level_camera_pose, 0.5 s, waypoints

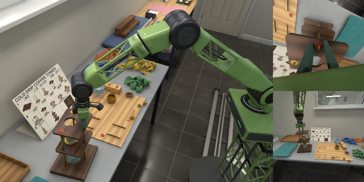R -163 877 797, 0 100 0, 24 0 -97, 29. Base. Camera 1189, 7 63 78, 99 -10 0
R459719449500600500524500403029 B500500500

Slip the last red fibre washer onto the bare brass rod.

R459716449500600500524500403029
